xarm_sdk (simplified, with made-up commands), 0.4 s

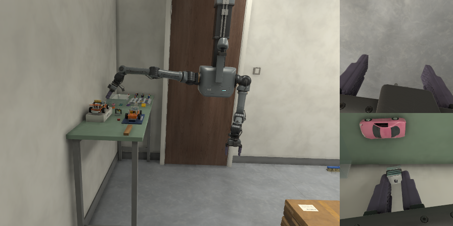R 121 -995 927, 16 -48 -86, 95 31 0, 21. L 450 107 582, 0 0 -100, 0 -100 0, 94. Base. Camera 2148 -375 1325, -97 -2 -25, -3 100 5
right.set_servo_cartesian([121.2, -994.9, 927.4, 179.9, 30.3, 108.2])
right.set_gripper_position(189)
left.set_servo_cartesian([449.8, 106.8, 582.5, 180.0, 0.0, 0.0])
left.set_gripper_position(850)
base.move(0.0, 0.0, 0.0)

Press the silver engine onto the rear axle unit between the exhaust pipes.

right.set_servo_cartesian([208.6, -935.1, 956.0, 180.0, 29.6, 105.4])
right.set_gripper_position(3)
left.set_servo_cartesian([450.2, 107.4, 582.5, 180.0, 0.0, 0.0])
base.move(0.1, 0.0, 0.0)
